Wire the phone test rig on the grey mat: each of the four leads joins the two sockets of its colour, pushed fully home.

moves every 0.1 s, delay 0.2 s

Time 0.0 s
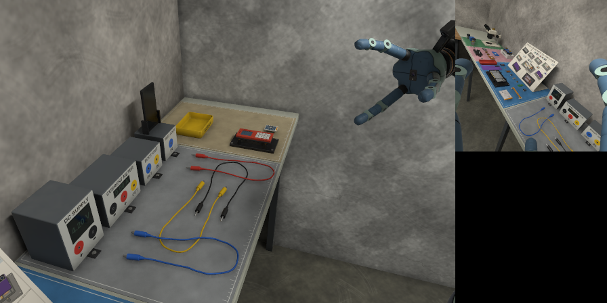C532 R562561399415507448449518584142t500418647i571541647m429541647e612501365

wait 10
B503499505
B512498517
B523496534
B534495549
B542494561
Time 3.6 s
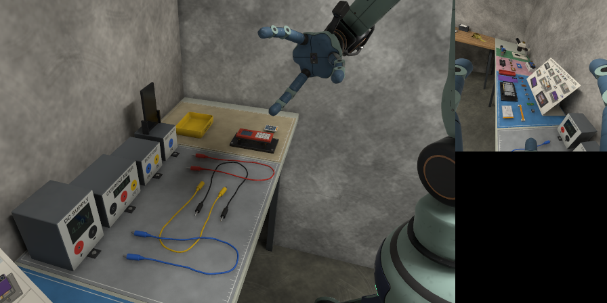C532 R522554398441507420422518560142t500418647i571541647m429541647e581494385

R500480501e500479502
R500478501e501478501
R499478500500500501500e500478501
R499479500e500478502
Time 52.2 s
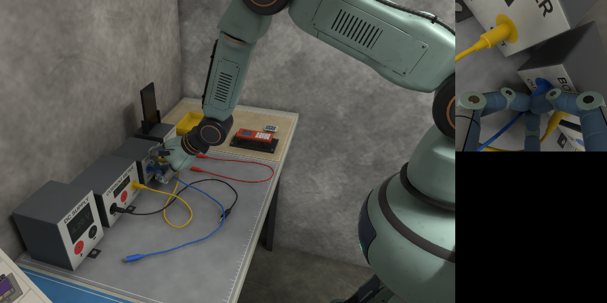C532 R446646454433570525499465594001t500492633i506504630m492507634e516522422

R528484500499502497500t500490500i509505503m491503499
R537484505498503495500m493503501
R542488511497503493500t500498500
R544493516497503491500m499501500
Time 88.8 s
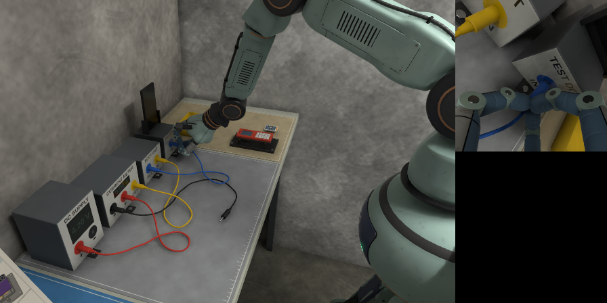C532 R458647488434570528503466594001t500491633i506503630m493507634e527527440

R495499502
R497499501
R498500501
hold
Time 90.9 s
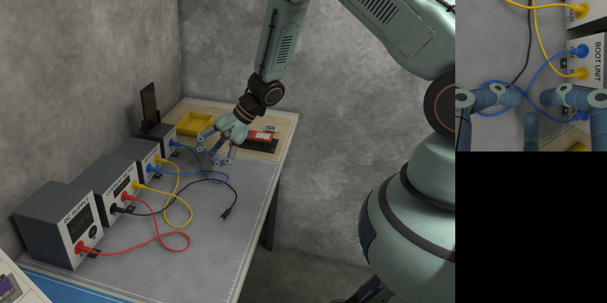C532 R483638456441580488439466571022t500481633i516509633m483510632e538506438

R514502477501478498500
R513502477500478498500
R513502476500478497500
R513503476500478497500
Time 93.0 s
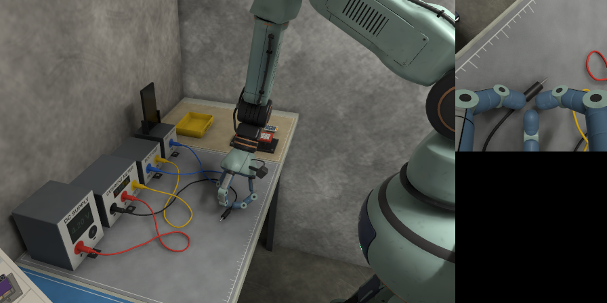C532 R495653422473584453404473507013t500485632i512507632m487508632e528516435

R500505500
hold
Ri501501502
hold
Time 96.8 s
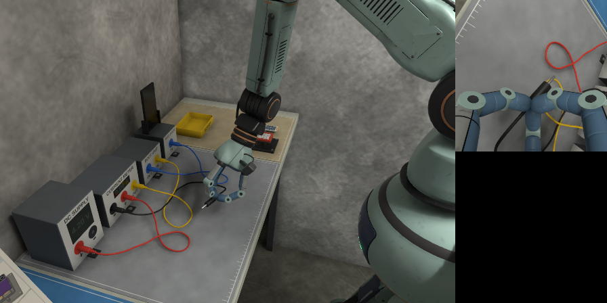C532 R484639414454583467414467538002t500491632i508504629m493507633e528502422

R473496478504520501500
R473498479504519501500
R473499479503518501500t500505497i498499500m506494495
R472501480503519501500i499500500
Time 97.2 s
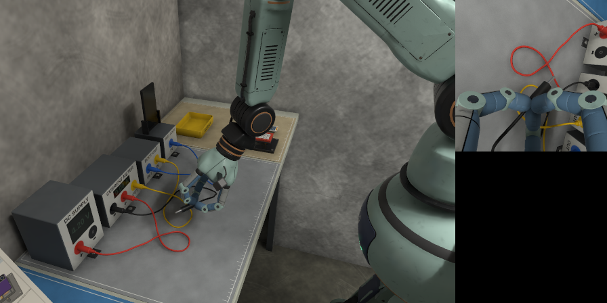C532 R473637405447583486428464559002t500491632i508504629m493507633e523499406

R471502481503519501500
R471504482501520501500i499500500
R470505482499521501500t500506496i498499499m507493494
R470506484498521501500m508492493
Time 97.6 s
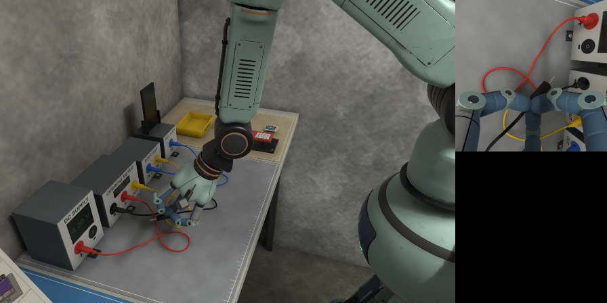C532 R460638397445583504447461576002t500491633i507504629m493507633e517501392

R469507486497521502500m507493494
R469508489495521502500t500505497i499500500m506494495
R469509491494520502500m506493495
R469510494494518503500
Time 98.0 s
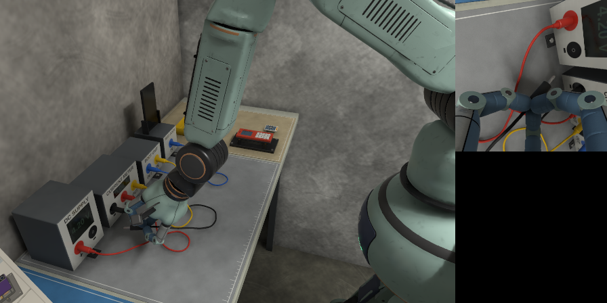C532 R449640391446583516470464588001t500491633i507504629m493507633e513506384

R471511497494516504500
R475510501496510504500
R481507503499504503500t500506496i498499499m507493494
R489504503
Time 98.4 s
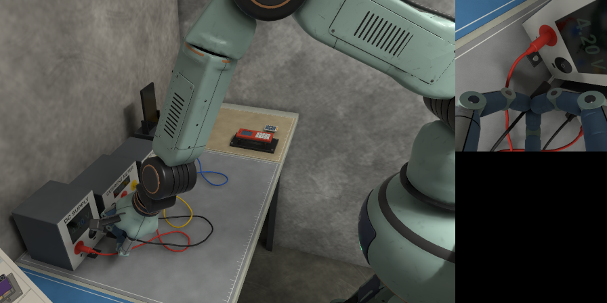C532 R436645389448582522495471596001t500491633i507504629m493507633e508514379

Rt500505497i499499500m506493495
hold
hold
R500500503
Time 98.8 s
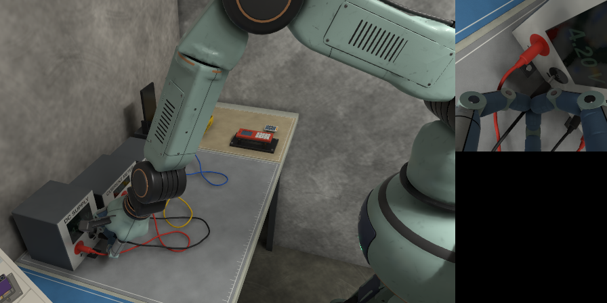C532 R432647390447581523497471596001t500491633i507504630m493507634e506518379

R499500505
R498500503
R497500501
R497500501
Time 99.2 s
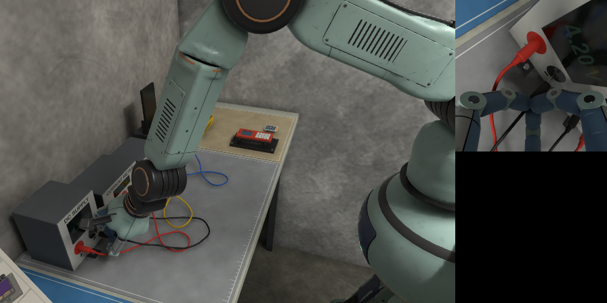C532 R431647392446581523497471596001t500491633i507504630m493507634e506519380

R496500502500500501500
R496500502502500504500
R496500501503500508500
R496500501504500511500
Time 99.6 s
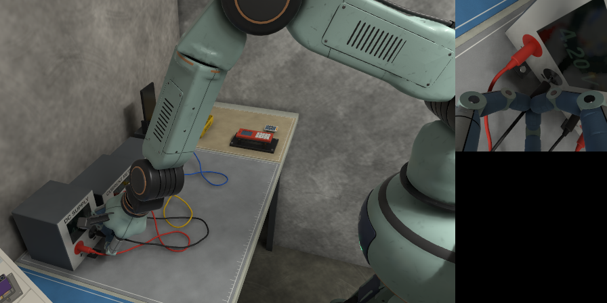C532 R430646392444580524498470595001t500491633i507504630m493507634e506520380

R495500501504500512500t500507496i498499499m508493494
R493500501502500508500t500506496m507493494
R492500502t500505497i499500500m506494495
R491500504t500506496i499500499m507493494
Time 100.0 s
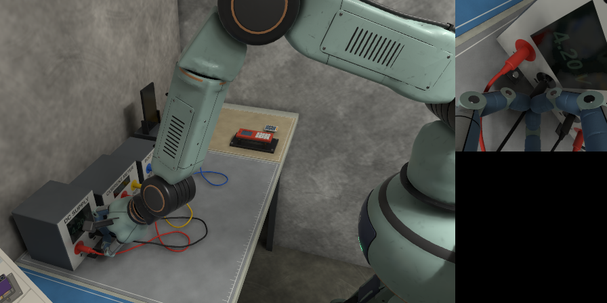C532 R428646393434570527502466594001t500491633i507504630m493507634e505522379

R490500504t500507496i498499498m508493493
R492500503i497498498m509492493
Rt500508495i496498497m510492492
R496499502i497498498
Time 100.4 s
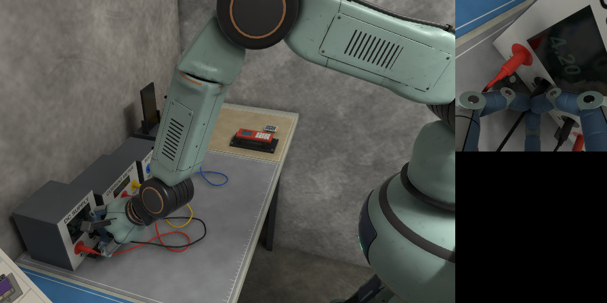C532 R427646393434570527502466594001t500491633i507504629m492507634e504523379

R498499501
R499499501
hold
hold
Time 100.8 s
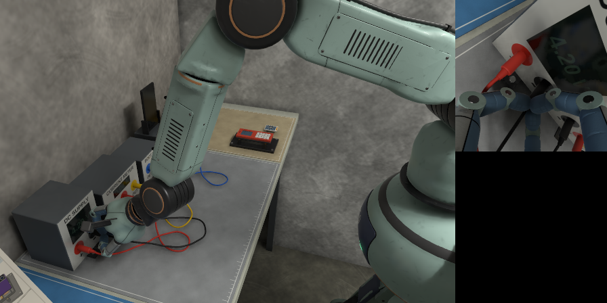C532 R427646393433570527502466594001t500491633i506503630m492507634e504523379

R500499501t500505497i499500499m507493494
R502498500t500493502i509506505m495501501
R507493498t500477506i522513509m480509505
R513486496500500499500t500474505i525514509m475512505
R519478494t500480503
R525471492500500499500t500491500
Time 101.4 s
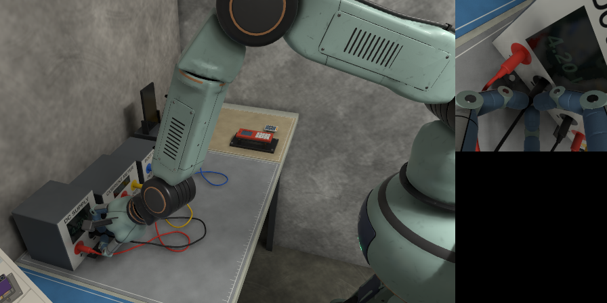C532 R428645393433569527502466594015t500484635i514508634m488508635e505522379

R528466491
R529464490
R529463490
R528464491
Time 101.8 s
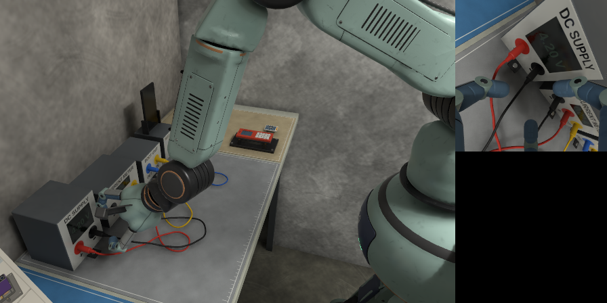C532 R438633389434570527502466594057t500464638i532518639m468518639e511508377

R526467492t500499501
R522472494500500501500
R512484496t500499501
hold
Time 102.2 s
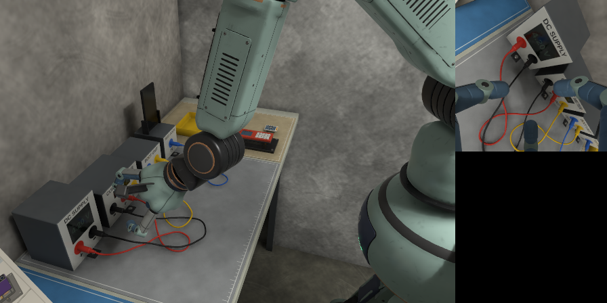C532 R450618385434570527502466594058t500464638i532518639m468518639e523493375

R500500500
hold
hold
hold
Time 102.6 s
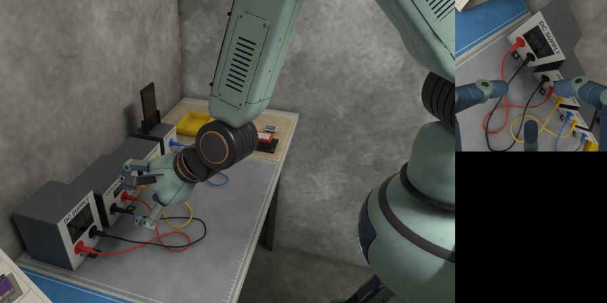C532 R453614384433569527502466594058t500463639i532518639m468518639e527489374

R499500500
hold
hold
hold
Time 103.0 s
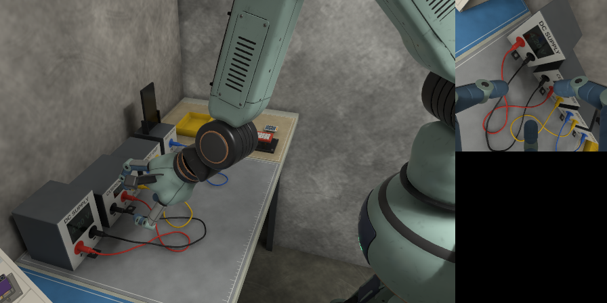C532 R453614384433569527502466594058t500463639i532518639m468518639e527489374

hold
hold
hold
hold
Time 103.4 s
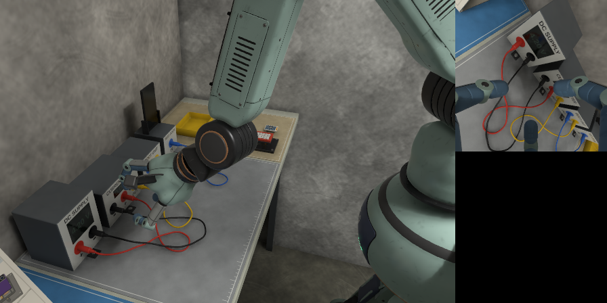C532 R453614384433569527502466594058t500463639i532518639m468518639e527489374

hold
hold
hold
hold
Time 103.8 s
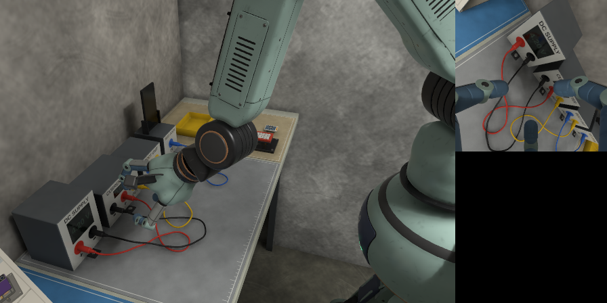C532 R453614384433569527502466594058t500463639i532518639m468518639e527489374

done
